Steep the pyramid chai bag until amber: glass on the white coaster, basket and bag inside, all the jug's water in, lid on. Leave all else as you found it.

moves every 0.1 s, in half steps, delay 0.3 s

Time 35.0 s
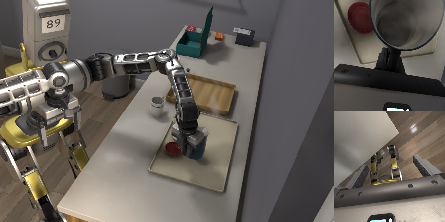C536 R435685461500600500432500426110e372643427 L539727499508599509580499440014e516664563

L479484520487484506500e493504550
L487490514492490502500e494502531
L493494506e497500513
Le499498502
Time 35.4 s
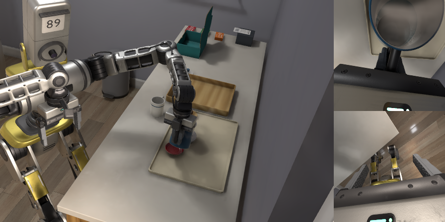C536 R435684461500600500432500426110e372643427 L530722507496600491591500459014e516665582

hold
hold
L501492502497500503500
L502490506491500505500
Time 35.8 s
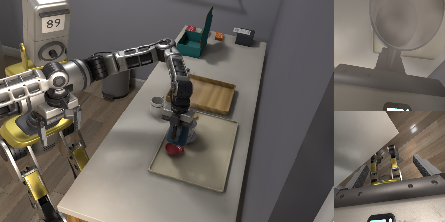C536 R435685461500600500432500426110e372643427 L528721509496599487593499463014e515665587

L505486509485500506500
L505480511479500508500
L506478513475500509500
L504480515475500509500
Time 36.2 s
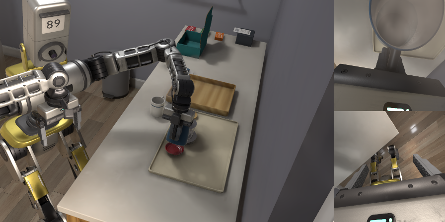C536 R435685461500600500432500426110e372643427 L528720509493598484593500463014e515666589

L504482513479500508500
L503484512481500507500
L505484511483500507500
L505484511483500507500
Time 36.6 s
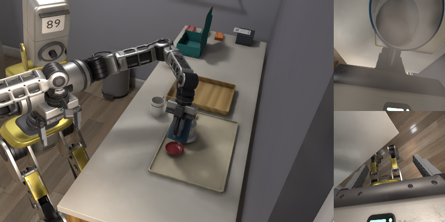C536 R435685461500600500432500426110e372643427 L530717512487593466593500463014e513671598

L503484510483500507500
L502484508485500506500
L502484508487500506500
L502486508487500506500
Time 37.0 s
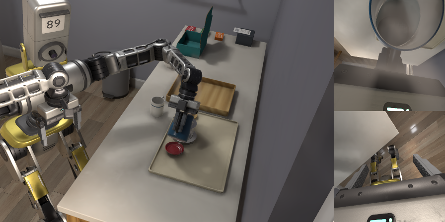C536 R435685461500600500432500426110e372643427 L531714514482587454593500463014e510674605

L502486506487500506500
L504486505488500503500
L504486505488500503500
L502486506489500505500
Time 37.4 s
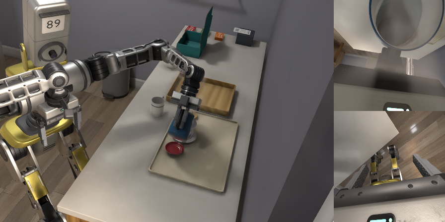C536 R435685461500600500432500426110e372643427 L531711516478580444593500463014e508677609

L502486506489500505500
L502486506488500503500
L502486506488500503500
L502486508491500505500
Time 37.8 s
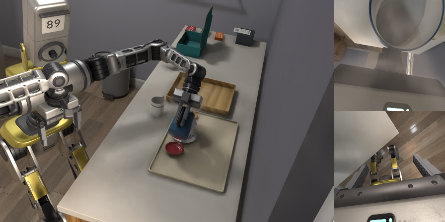C536 R435685461500600500432500426110e372643427 L532708517475573437593500463014e507678612

L502486508491500505500
L502488506488500503500
L502488508488500503500
L502488508491500505500
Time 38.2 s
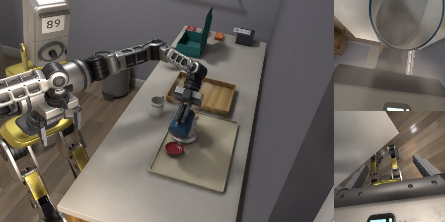C536 R435685461500600500432500426110e372643427 L532706518473567431593500463014e506680614

L502486508491500505500
L502488508489500505500
L502488508488500503500
L504488507488500503500
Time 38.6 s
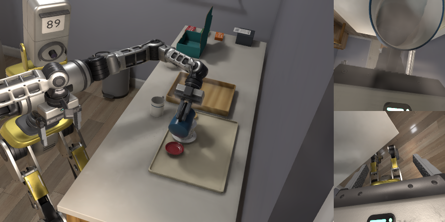C536 R435685461500600500432500426110e372643427 L533703519470560426593500463014e504681616

L504488507489500505500
L503488510489500505500
L503488510488500503500
L503488510488500503500
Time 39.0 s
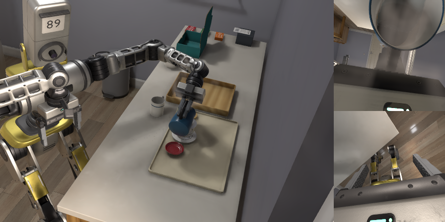C536 R435685461500600500432500426110e372643427 L533701521469552421593500463014e503682618

L503488510489500505500
L503488512489500505500
L505490511489500505500
L505490509488500503500
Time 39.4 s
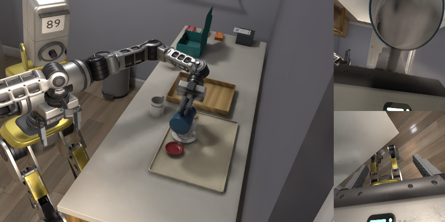C536 R435685461500600500432500426110e372643427 L534699523467544417593500463014e501683619

L503490510488500503500
L503490512489500505500
L504490513489500505500
L506490513487500506500
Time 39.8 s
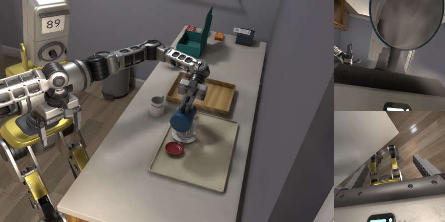C536 R435685461500600500432500426110e372643427 L535697525466536413593500463014e500684621

L506488513485500506500
L506488515483500507500
L507488519481500507500
L506488521481500507500
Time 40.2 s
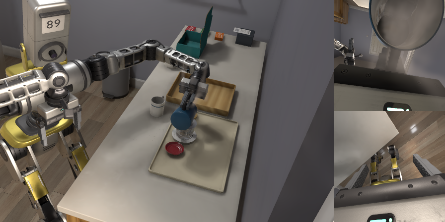C536 R435685461500600500432500426110e372643427 L536695528465526410593500463014e499684622

L506488521483500507500
L507488519483500505500
L506492515485502504500
L505494511489500505500
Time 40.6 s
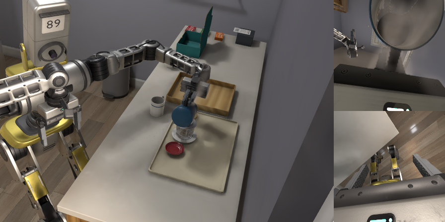C536 R435685461500600500432500426110e372643427 L537692531463512408593500463014e498685623

L502496506
L501498502498500501500
hold
hold
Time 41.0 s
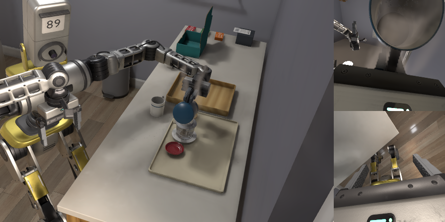C536 R435685461500600500432500426110e372643427 L539691535463501407593500463014e498685624

hold
hold
hold
hold
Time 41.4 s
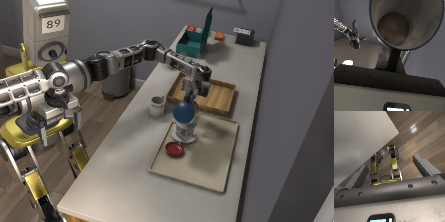C536 R435685461500600500432500426110e372643427 L539690535463500407593500463014e498685624

hold
hold
hold
hold
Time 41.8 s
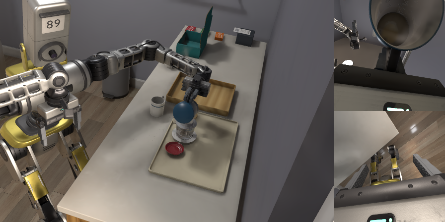C536 R435685461500600500432500426110e372643427 L539691535463500407593500463014e498685624

hold
hold
hold
hold
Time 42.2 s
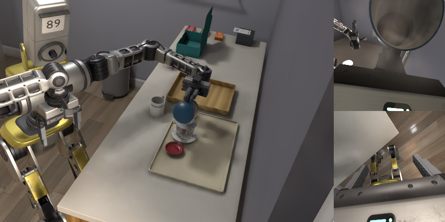C536 R435685461500600500432500426110e372643427 L539690535463500407593500463014e498685624

hold
hold
hold
hold
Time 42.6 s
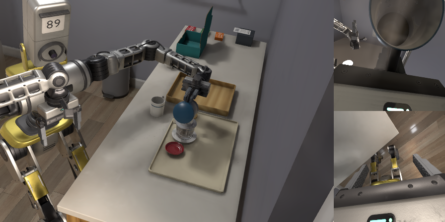C536 R435685461500600500432500426110e372643427 L539690535463500407593500463014e498685624

hold
hold
hold
hold
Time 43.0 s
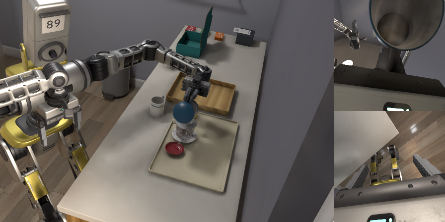C536 R435685461500600500432500426110e372643427 L539690535463500407593500463014e498685624

hold
hold
hold
hold
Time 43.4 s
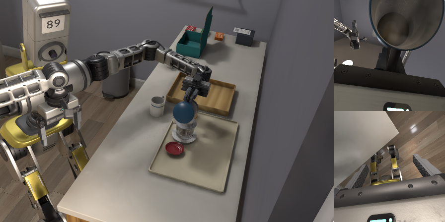C536 R435685461500600500432500426110e372643427 L539690535463500407593500463014e498685624

hold
hold
hold
hold
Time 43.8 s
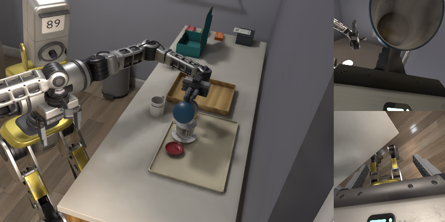C536 R435685461500600500432500426110e372643427 L539690535463500407593500463014e498685624

hold
hold
hold
hold
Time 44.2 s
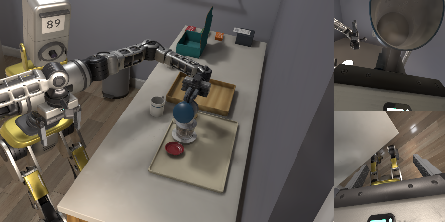C536 R435685461500600500432500426110e372643427 L539690535463500407593500463014e498685624

L496500493506500498500
L494504485513500494500
L488512472524500489500
L482520459537500485500
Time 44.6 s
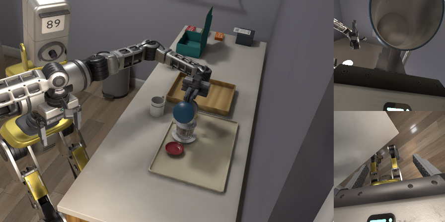C536 R435685461500600500432500426110e372643427 L539691535463501407593500463014e498685624

L480530450549500482500
L480538450556500478500
L482544451558500478500
L484550457558500478500e532470458
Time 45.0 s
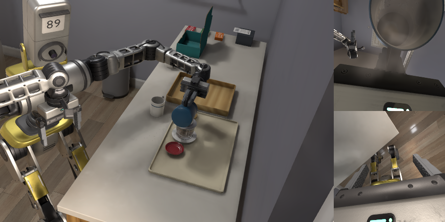C536 R435685461500600500432500426110e372643427 L536693529464520409593500463014e499685623

L485554463559500475500e532462452
L487556468559500475500
L488554472560498477500
L490552472560500477500
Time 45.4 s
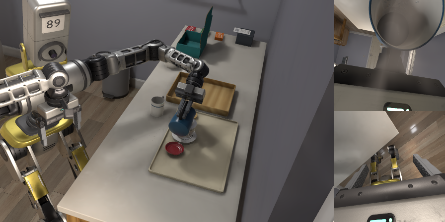C536 R435684461500600500432500426110e372642427 L532703519470561427593501463014e505680615

L493550469559504475500
L501546466556506476500
L514542461546516479500e519464383
L529540457536526482500
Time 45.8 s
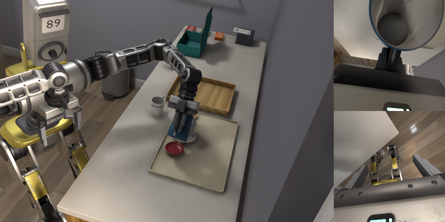C536 R435684461500600500432500426110e372643427 L530715512484591462593500463014e512672600

L549540451534536480500
L562544447533542476500
L568542448530542475500
L568540454528540474500
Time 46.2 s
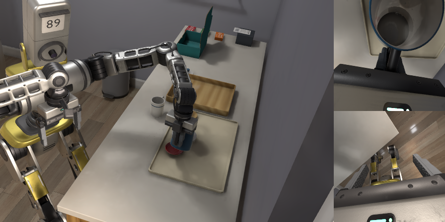C536 R434685461500600500432500426110e372643427 L533725504498600497588500452014e517665575

L557538465521532478500
L540536479512520484500
L522534490504510493500
L508528498
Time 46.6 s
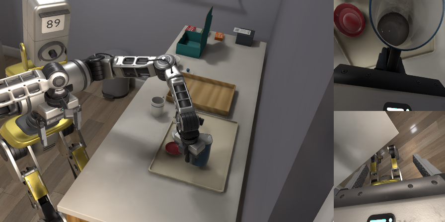C536 R435685461500600500432500426110e372643427 L546734493518597518569500428014e515668551

L502518499
L500508500502500499519
hold
hold
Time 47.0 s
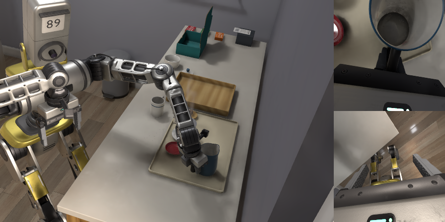C536 R435685461500600500432500426110e372643427 L552742490527594521562500421014e514673544

L501502502
hold
hold
hold
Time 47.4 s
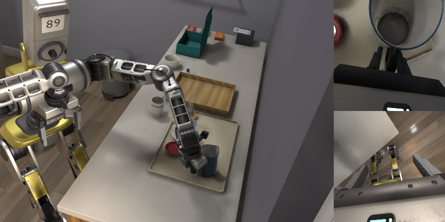C536 R434685461500600500432500426110e372643427 L552743489527594522562500421033e514673543

hold
hold
hold
hold
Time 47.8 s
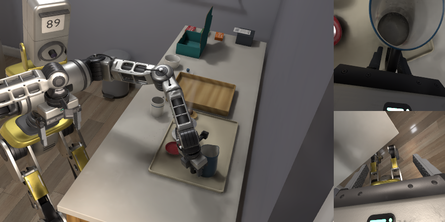C536 R434685461500600500432500426110e372643427 L552743490527594522562500421033e514673543

hold
hold
L500486500
L500466500
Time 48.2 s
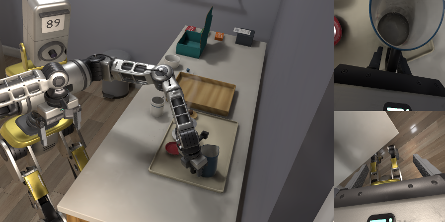C536 R434685461500600500432500426110e372643427 L552743490527594522562500421033e514673544

L500436500
L500414500
L499398502e490450507
L500396508498500501507e489446513
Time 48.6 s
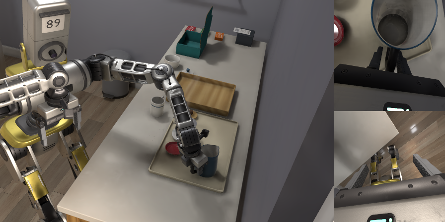C536 R435685461500600500432500426110e372643427 L552740490527594522562500421033e514672544

L500406529497500503500
L500426552497500505500
L499460579495500505500
L500490596494500508500
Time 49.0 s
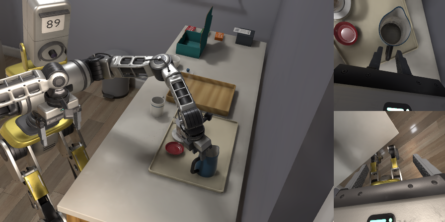C536 R434685461500600500432500426110e372643427 L552719490527594521562500421033e512662546

L500512606494500510500
L500522606494500510500
L500526604494500510500
L498526604494498508500
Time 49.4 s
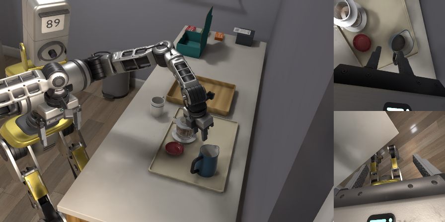C536 R434685461500600500432500426110e372643427 L552709506523596517562499421040e514657564

L499526606494498508500
L500524606494500510500
L500524604494500510500
L500526604494500510500
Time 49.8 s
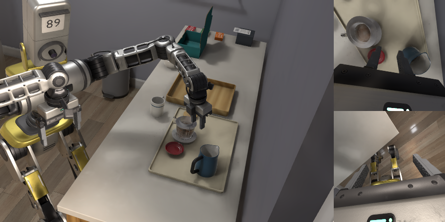C536 R434685461500600500432500426110e372643427 L552714529516598513562500421040e514662588

L498526604494500510500
L498524604492500508500
L498524604494500508500
L499526602494500508500
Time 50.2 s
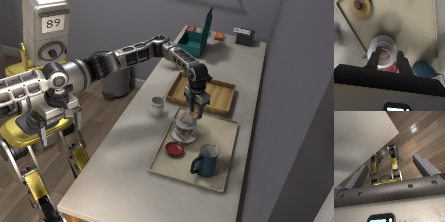C536 R434685461500600500432500426110e372643427 L552720555509599507562500421040e506675612

L500532589496500507500
L501538572496500507500
L500540544e481526514
L499534519e490520507
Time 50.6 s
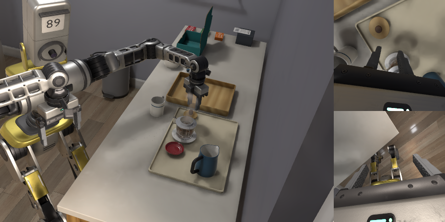C536 R434685461500600500432500426110e372643427 L552726577503600501562499421040e497686624

L501518502
hold
hold
L500500500
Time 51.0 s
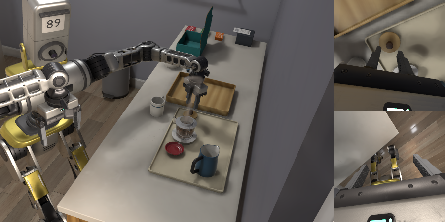C536 R434684461500600500432500426110e372643427 L552734585500600500562500421040e494690627

L500502500
L500508500
L501518502
L502532501
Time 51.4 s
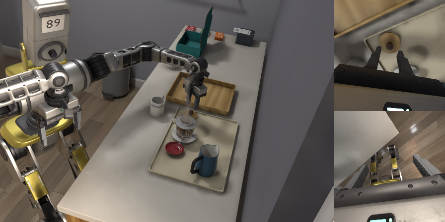C536 R434685461500600500432500426110e372643427 L552734585500600500562500421040e494690627

L502542501
L502536501
L502524499
L502514499
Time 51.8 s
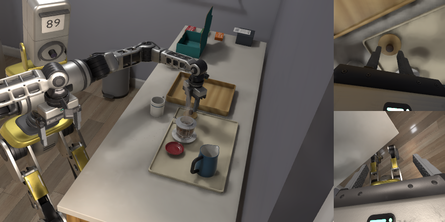C536 R434685461500600500432500426110e372643427 L552738585500600500562500421040e494690627

L500508500
hold
hold
L500500500500500500460
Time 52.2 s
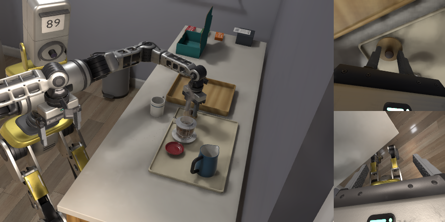C536 R434685461500600500432500426110e372643427 L552744585500600500562500421040e494690627

hold
hold
hold
hold
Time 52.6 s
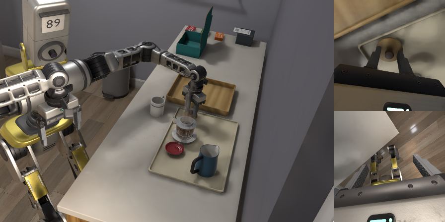C536 R434685461500600500432500426110e372643427 L552744585500600500562500421040e494690627

hold
L500486500
L499468498
L498442492
